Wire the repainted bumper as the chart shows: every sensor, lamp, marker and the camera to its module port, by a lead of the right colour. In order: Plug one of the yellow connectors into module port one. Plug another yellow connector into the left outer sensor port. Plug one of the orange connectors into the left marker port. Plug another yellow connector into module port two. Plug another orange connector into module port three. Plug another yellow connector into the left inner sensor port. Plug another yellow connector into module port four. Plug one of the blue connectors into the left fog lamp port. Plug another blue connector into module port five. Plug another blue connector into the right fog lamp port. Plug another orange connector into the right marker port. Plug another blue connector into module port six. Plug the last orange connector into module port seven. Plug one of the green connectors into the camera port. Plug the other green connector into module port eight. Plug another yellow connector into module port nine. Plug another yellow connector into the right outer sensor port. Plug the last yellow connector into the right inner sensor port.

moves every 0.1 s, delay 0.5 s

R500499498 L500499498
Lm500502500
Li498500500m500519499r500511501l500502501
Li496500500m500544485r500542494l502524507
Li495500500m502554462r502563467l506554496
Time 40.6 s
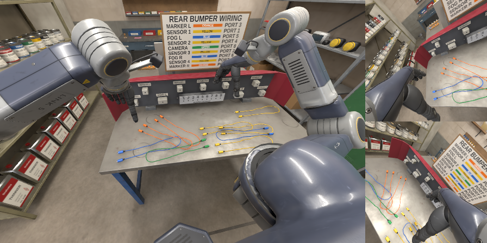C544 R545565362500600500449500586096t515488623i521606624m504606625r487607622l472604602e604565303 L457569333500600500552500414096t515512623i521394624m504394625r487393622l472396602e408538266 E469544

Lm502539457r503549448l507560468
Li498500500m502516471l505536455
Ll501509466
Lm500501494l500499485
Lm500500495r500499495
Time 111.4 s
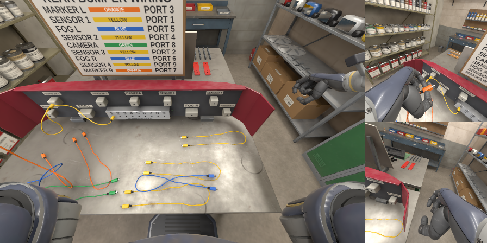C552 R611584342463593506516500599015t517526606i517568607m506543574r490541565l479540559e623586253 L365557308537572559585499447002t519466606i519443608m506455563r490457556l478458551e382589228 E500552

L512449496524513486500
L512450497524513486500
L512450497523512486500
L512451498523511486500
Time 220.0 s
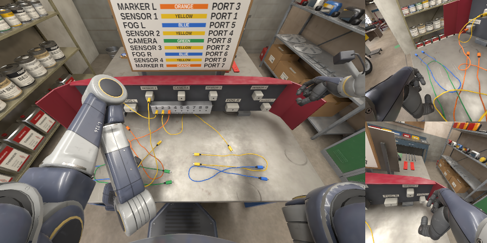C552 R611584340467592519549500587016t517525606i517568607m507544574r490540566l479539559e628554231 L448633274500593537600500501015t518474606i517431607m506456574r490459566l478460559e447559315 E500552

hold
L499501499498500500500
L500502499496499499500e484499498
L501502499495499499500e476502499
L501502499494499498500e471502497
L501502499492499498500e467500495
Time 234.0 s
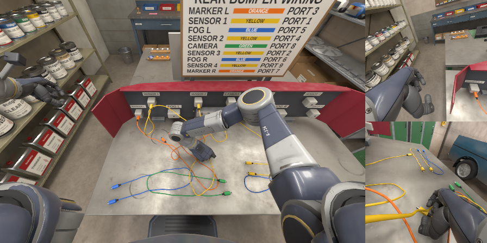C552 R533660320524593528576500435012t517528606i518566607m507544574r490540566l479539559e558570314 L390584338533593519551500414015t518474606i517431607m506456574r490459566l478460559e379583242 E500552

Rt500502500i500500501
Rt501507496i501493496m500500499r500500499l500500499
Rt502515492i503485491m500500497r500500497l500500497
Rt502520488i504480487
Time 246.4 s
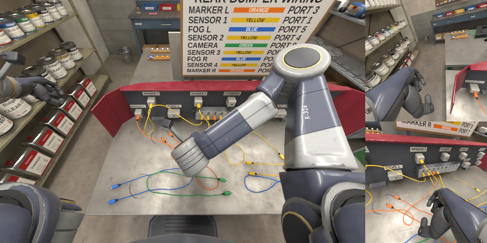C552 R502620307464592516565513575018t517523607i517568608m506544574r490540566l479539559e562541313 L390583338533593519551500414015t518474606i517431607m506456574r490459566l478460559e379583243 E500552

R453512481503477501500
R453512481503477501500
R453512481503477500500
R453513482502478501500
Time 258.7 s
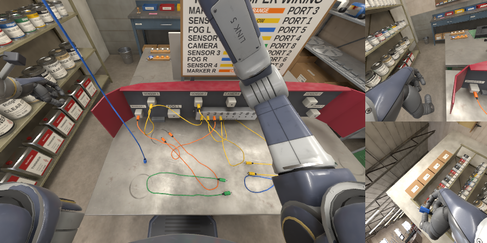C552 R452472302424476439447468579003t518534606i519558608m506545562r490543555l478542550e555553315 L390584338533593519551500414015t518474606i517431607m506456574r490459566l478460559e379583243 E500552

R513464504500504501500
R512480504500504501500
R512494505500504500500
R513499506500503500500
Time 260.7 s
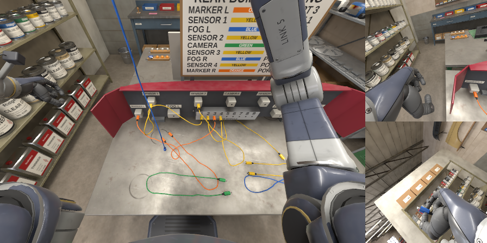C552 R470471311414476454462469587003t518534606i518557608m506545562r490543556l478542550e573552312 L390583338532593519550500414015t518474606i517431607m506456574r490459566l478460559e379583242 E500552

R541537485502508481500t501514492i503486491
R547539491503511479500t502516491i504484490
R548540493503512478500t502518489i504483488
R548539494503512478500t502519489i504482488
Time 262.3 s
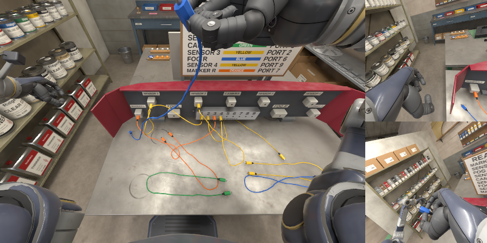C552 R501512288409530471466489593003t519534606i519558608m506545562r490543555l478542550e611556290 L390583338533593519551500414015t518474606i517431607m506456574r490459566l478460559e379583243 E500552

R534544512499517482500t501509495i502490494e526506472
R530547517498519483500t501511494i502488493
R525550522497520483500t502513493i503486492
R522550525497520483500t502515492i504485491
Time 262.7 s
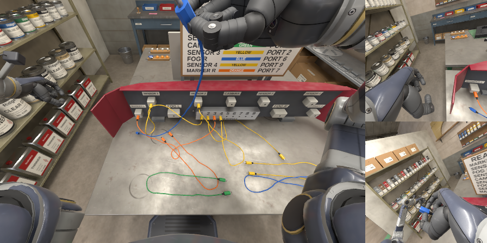C552 R502513288409531472468490594003t518534606i518558608m506546563r490543555l478542550e606559295 L390583338533593519551500414015t518474606i517431607m506456574r490459566l478460559e379583243 E500552

R516549524496521484500t502517490i504483489
R508548523494522486500t502519489i504482488
R495546521491523488500e487462518
R482544519488525491500e464461547
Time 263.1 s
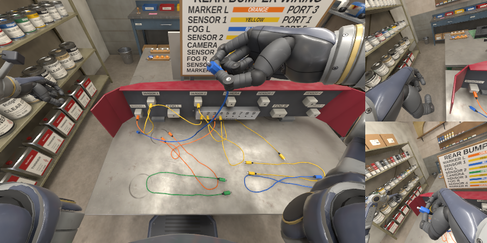C552 R515533296415553495492497600003t518534606i518558608m506546563r490543555l478542550e615562285 L390583338532593519551500414015t518474606i517431607m506456574r490459566l478460559e378583243 E500552

R473543519487526493500e447459555
R469543520487527493500e437460551
R470542518488527494500e433470543
R472543516489526496500e435490536
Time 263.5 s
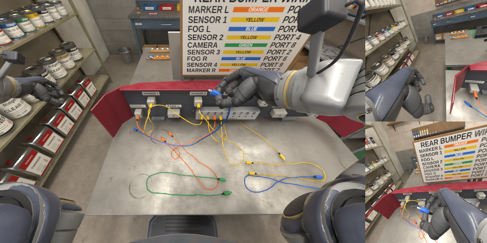C552 R521556308431571514524504597002t518534606i519557607m506546563r490543555l478542550e620558278 L390583338532593519551500414015t518474606i517431607m506456574r490459566l478460559e378583243 E500552

R475546515490525500500e446498526
R478549515490524503500e456504518
R481551514492523506500e467520516
R483552513493522508500
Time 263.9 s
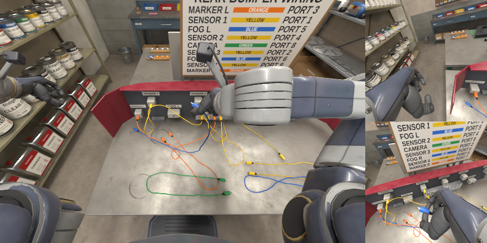C552 R511576317446581522559518579002t518534606i519557607m506546563r490543555l478542550e600542297 L390583338532593519551500414015t518474606i517431607m506456574r490459566l478460559e379583243 E500552

R483552512493522508500
R483552512493522508500
R484551512493521508500
R485548513494519508500
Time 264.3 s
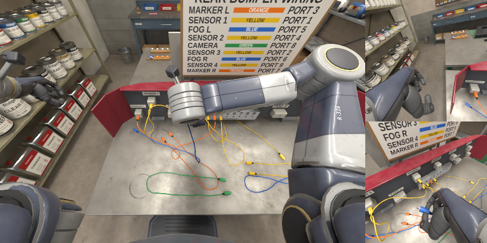C552 R501597325455585527583529548002t518534606i519557607m506546563r490543555l478542550e577539309 L390583338532593519551500414015t518474606i517431607m506456574r490459566l478460559e379583243 E500552

R488540516495515507500
R493531518497511504500
R497521519498506502500
R499513518
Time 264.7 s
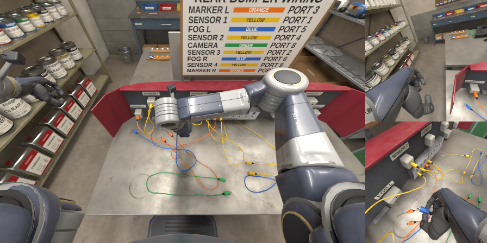C552 R493620331455583534589542515002t518534606i519557607m506546563r490543555l478542550e566554314 L390583338532593519551500414015t518474606i517431607m506456574r490459566l478460559e379583243 E500552

R501507514t502517490i504483489
R502504509t501516491i503485491
R501502504t501511494i502489494m500500499
Rt501508496i502492496
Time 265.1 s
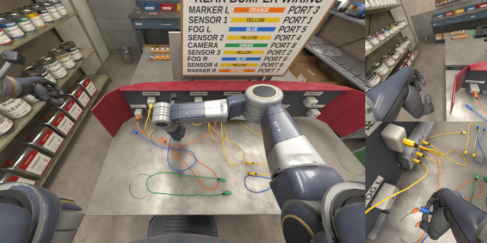C552 R488637338456582538587549493002t518534606i519557607m506546563r490543555l478542550e560567315 L390583338532593519551500414015t518474606i517431607m506456574r490459566l478460559e379583243 E500552

hold
Ri502491495
hold
hold
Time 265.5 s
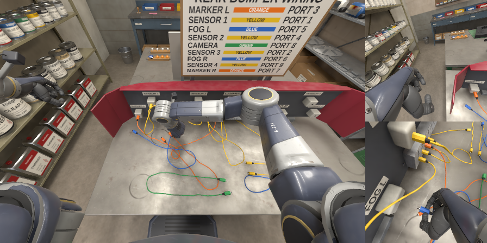C552 R488640344456582537586550493002t518534606i518557607m506546563r490543555l478542550e559569314 L390583338533593519551500414015t518474606i517431607m506456574r490459566l478460559e379583243 E500552

hold
R501498500
hold
hold
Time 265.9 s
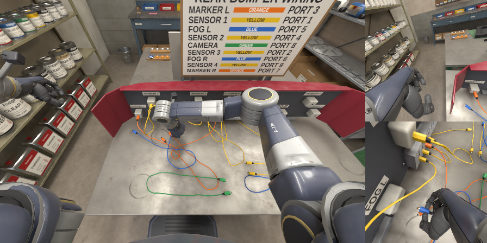C552 R488641344456582537586550493003t519534606i519558608m506546562r490543555l478542550e558569314 L390583338533593519551500414015t518474606i517431607m506456574r490459566l478460559e379583243 E500552

hold
R501500506501499501500
R501500514501498501500
R502500519500497500500
R501499519500497500500
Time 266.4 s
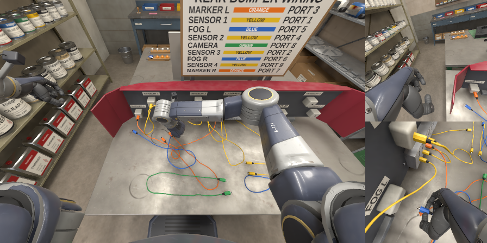C552 R488640345456582537586550493003t519534606i519558608m506546562r490543555l478542550e558569314 L390583338533593519551500414015t518474606i517431607m506456574r490459566l478460559e379583243 E500552

R501499516
R501499512
R501499509t500509496i501490495m500500501
R501499507
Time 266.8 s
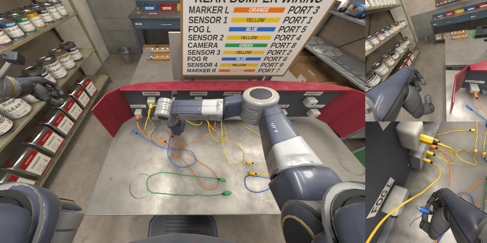C552 R488640349455581537586550495003t519534606i519558608m506546562r490543555l478542550e559569315 L390583338533593519551500414015t518474606i517431607m506456574r490459566l478460559e379583243 E500552

R500499506
R500498506
R499498508t501511495i502489494
R499498510t501513494i503487493
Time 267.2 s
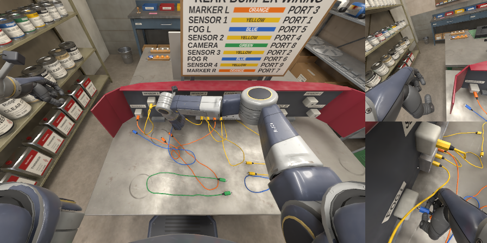C552 R488640356454581536586550496003t519534606i519558608m506546562r490543555l478542550e558568314 L390583338533593519551500414015t518474606i517431607m506456574r490459566l478460559e379583243 E500552

R499499510t502515492i503485491
R499498511t503516491i504483490
R500498511t503518490i504481488
R500499511t504519489i504479487
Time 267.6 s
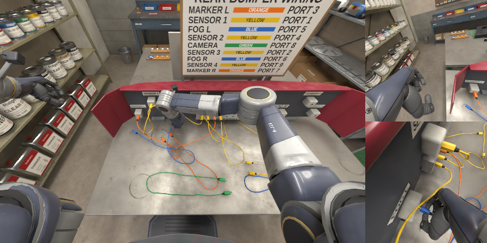C552 R488640358454582536586550496003t518534606i518558608m506546563r490543555l478542550e556568315 L390583338533593519551500414015t518474606i517431607m506456574r490459566l478460559e379583243 E500552

R500498511
R500496510
R501496507i504479487
R502498503
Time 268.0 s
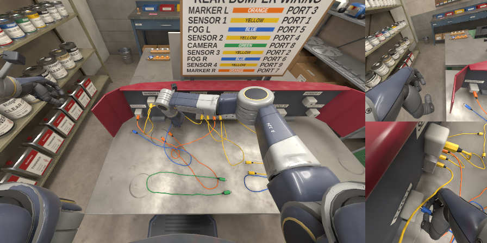C552 R487641360454582535587550496002t516535605i518558608m506546563r490543555l478542550e555569316 L390583338533593519551500414015t518474606i517431607m506456574r490459566l478460559e379583244 E500552

R502499501
R502499500
R501498502
R501498504
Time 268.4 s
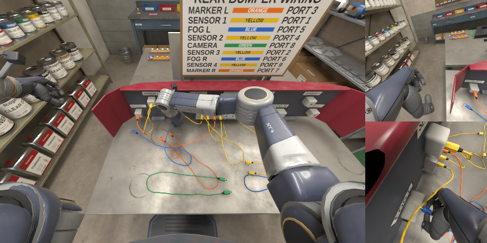C552 R487641361454582535586550496001t515536605i519558608m506546563r490543555l478542550e555569316 L390583338533593519551500414015t518474606i517431607m506456574r490459566l478460559e379583244 E500552

hold
hold
hold
R501498501
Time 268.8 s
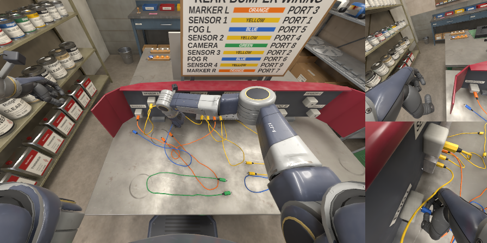C552 R488641359454581536586550496002t515535605i519558608m506546563r490543555l478542550e556568315 L390583338533593519551500414015t518474606i517431607m506456574r490459566l478460559e379583243 E500552

R501498496
R500498487
R498497477501500499500t504518490i504481487
R493492468501500496500t503516491i503482489e493499500
R487487464500499493500t503512494i503486492m500500499
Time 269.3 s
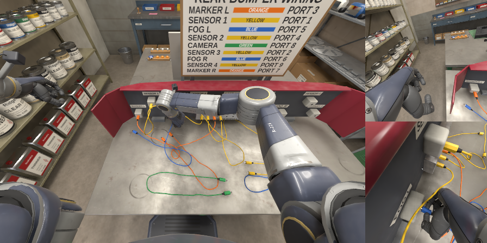C552 R488641360454581536586550496002t515536605i519558608m506546563r490543555l478542550e556568315 L390583338533593519551500414015t518474606i517431607m506456574r490459566l478460559e379583243 E500552

R478482461500499489500t503510495i502488493
R471480460500500486500t503512494i503486492
R469489460501499485500t503515492i504484490
R470502460501497484500t503517491i504483489m500500501
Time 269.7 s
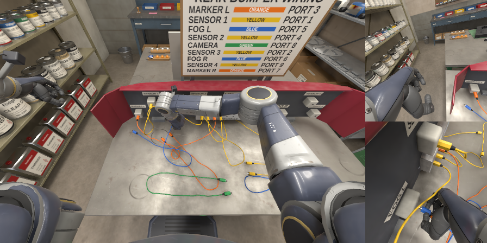C552 R487640354455581537587550497002t516535605i519558608m506546563r490543555l478542550e557568314 L390583338533593519551500414015t518474606i517431607m506456574r490459566l478460559e379583242 E500552

R472519462501496484500t503516492i504483490
R473532464501496485500t503511495i503487493m500500499
R477535468502496487500t502509496i502489494m500500499
R481533474502496489500t502511495i502488493
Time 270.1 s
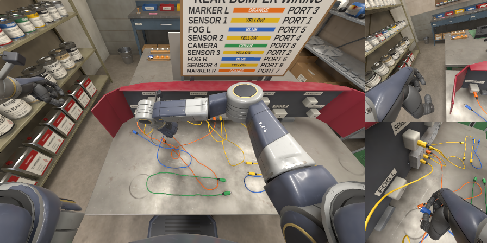C552 R479633338467587537593536498002t516534606i518558608m506546562r490543555l478542550e543565314 L390583338533593519551500414015t518474606i517431607m506456574r490459566l478460559e379583242 E500552

R488529483501497493500t502510495i502489494m500500501
R494525490500498496500t502511494i502488493
R499520496t503513493i503486492
R500516499t502510495i502489494
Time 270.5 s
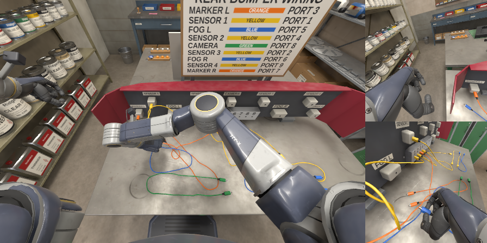C552 R467641322487592537599513503002t516534606i518557609m506546562r490543555l478542550e518569304 L390583338533593519551500414015t518474606i517431607m506456574r490459566l478460559e379583243 E500552

R501511500
R501507499
hold
hold
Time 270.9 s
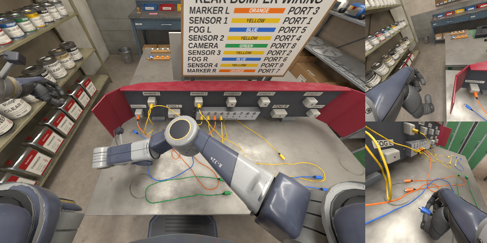C552 R461654314497593538600500507003t516534606i518558609m506546562r490543555l478542550e504578292 L391583338533593519551500414015t518474606i517431607m506456574r490459566l478460559e379583243 E500552

Rt503512494i503487492
Rt503514493i503485491
Rt502512494i503488493
R501500499t501504498i501496498
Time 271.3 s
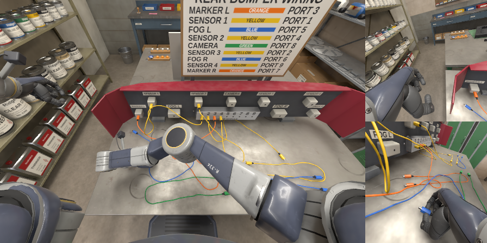C552 R461660314497593538600500508003t516534606i518558609m506546562r490543555l478542550e503581289 L391583338532593519551500414015t518474606i517431607m506456574r490459566l478460559e379583243 E500552

Rt500499500i498501500
Rt500497500i495502500
Rt500496500i498502500
Rt500495502i499504500
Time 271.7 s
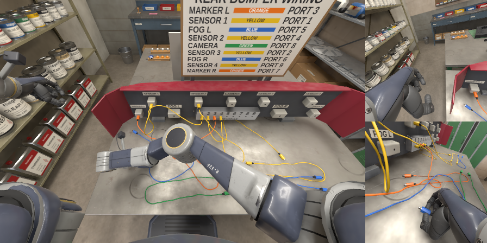C552 R461660314497593538600500508003t517534606i518557608m506546562r490543555l478542550e503581289 L391583338533593519551500414015t518474606i517431607m506456574r490459566l478460559e379583243 E500552

Rt500492501i498510499m500499505r500498504l501498502
Ri499508499m500499506r500499503l501498505
Rt501495499i499504499m500500506r500498506l500499504
Rm500500506l500499506
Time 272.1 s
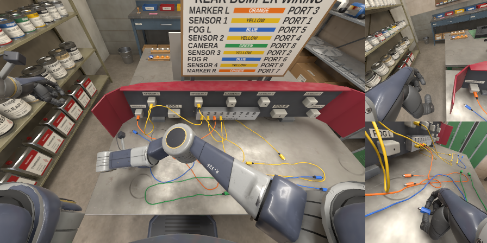C552 R461660314497593538600500508005t516533606i519559609m506546562r490543555l478542550e503581289 L391583338533593519551500414015t518474606i517431607m506456574r490459566l478460559e379583243 E500552

Rt501502500m500499505
Rm500499504r500500502l501500504
Rr500500502l501500502
Rr500500502
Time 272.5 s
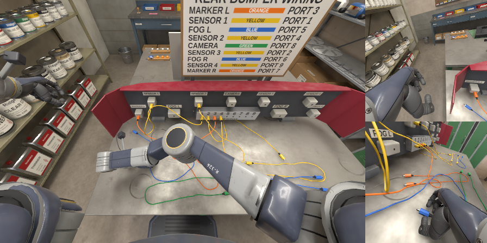C552 R461660314497593538600500508015t516526607i517567608m506545565r490542557l478540552e503581289 L391583338533593519551500414015t518474606i517431607m506456574r490459566l478460559e379583243 E500552

Rr500500502
R500499499r500500502
R498499497500501500500
R496499496
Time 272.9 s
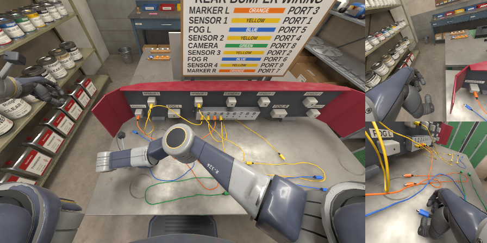C552 R461660314497593538600500508017t517525607i517569608m506544573r490541563l478539559e503581289 L391583338533593519551500414015t518474606i517431607m506456574r490459566l478460559e379583243 E500552

R497501497
R498504499
R500503500
hold
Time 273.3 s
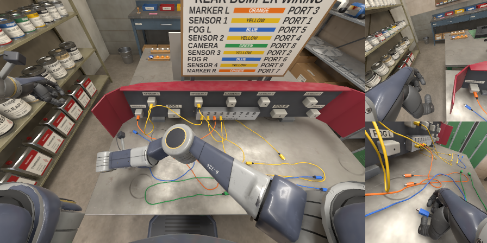C552 R460660314497593538600500507016t517526607i517569608m506544574r490540566l479539560e503581289 L391583338533593519551500414015t518474606i517431607m506456574r490459566l478460559e379583243 E500552

hold
hold
Rt500504501i501495501
hold
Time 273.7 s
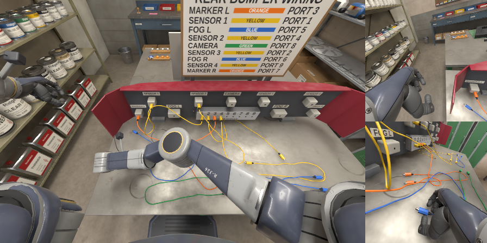C552 R459660314498593538600500507015t517527606i517568607m506544574r490541566l479539560e501582287 L391583338533593519551500414015t518474606i517431607m506456574r490459566l478460559e379583243 E500552

hold
Ri500495500
Rt500502500i500495500
Rt499502500i500495500
Rt499503500i500495500
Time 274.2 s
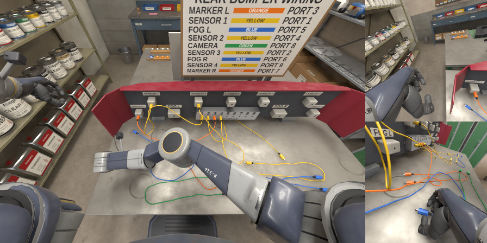C552 R459660314497593538600500507014t517527606i517567607m506544574r490541566l479539560e501582287 L391583338533593519551500414015t518474606i517431607m506456574r490459566l478460559e379583243 E500552

Rt499501501i500498501
Rt500508497i501493496m500500499r500500499l500500499
Rt501516492i503486491m500500497r500500497l500500497
Rt502521488i504481487l501500497
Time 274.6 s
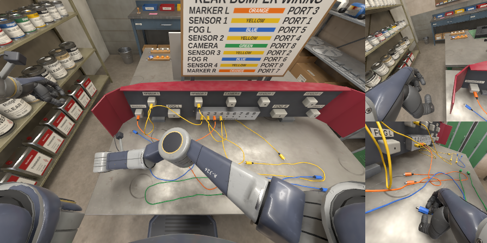C552 R459660314497593538600500507007t518530606i518561608m506544574r490541566l479539560e501582287 L391583338533593519551500414015t518474606i517431607m506456574r490459566l478460559e379583243 E500552

R502499499t502519490i504482489m500500497r500500497
R502493499t502519490m500500497r500500497l501501497
R501482499t502517491i503484490m500500497
R501472499t502513494i503487493m500500497r500500497l500500498
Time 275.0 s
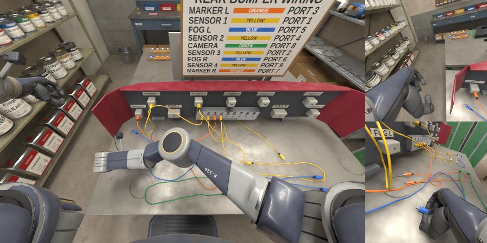C552 R459660314497593538600500507004t518532606i518558608m506544574r490541566l479539560e501582287 L391583338533593519551500414015t518474606i517431607m506456574r490459566l478460559e379583243 E500552

R501465499t501508497i502491496m500500497r500500497l500500498
R502463499500501500500t501508496m500500497l500500498
R502470499m500500497r500501497l500501498
R501480500i501490494m500500497
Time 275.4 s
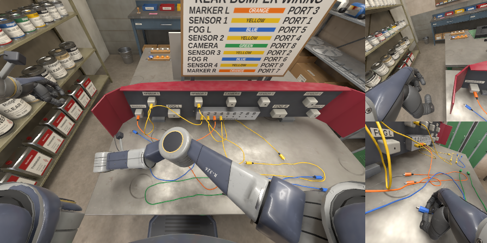C552 R459659314497593537600500507001t518534605i519557607m507544570r490540562l479539556e501581287 L391583338533593519551500414015t518474606i517431607m506456574r490459566l478460559e379583243 E500552

R501490499m500501498l500501499
Rr499501499l500501499
R501499499
Rr500502499
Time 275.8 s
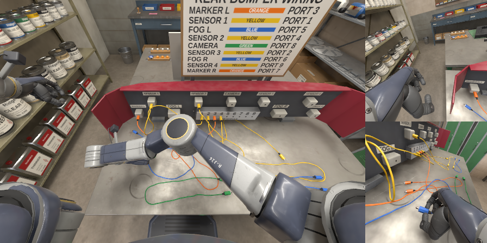C552 R459646314497593538600500506002t518534606i519558608m507544566r490540558l479540553e503573293 L391583338533593519551500414015t518474606i517431607m506456574r490459566l478460559e379583243 E500552

R502498500
R507495503500500503500
R513491507500500506500
R523484513500501511500t501509496i502489494e536480530
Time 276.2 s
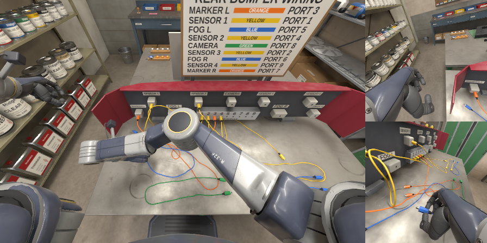C552 R459640313498593537600500506002t518534606i518558608m507545563r490541556l478541551e504570294 L391583338533593519551500414015t518474606i517431607m506456574r490459566l478460559e379583243 E500552

R533480519499502516500
R541483524498503519500
R543490526498504520500t501512494i503487492
R542501527498505519500t501510495i503489493
